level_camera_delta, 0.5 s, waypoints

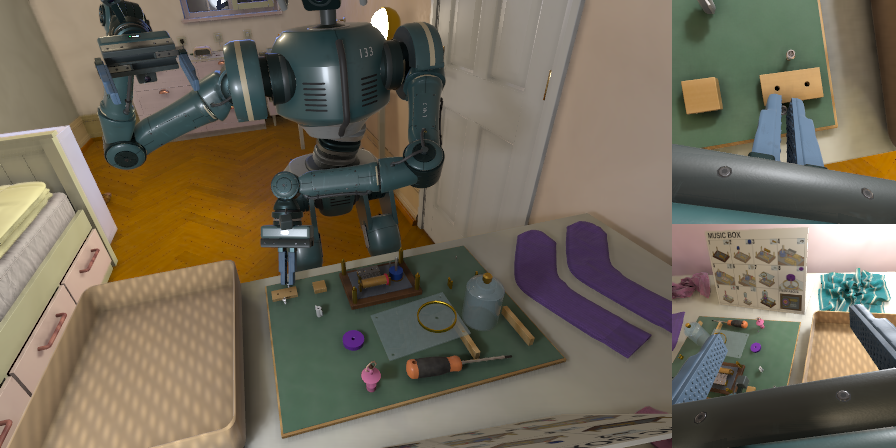R -297 124 619, 47 43 -77, -85 -1 -52, 110. L -146 555 636, -6 86 -51, -99 1 12, 7. Base. Camera 590, -4 55 84, 100 7 0

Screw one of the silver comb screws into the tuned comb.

L539455502500519500497
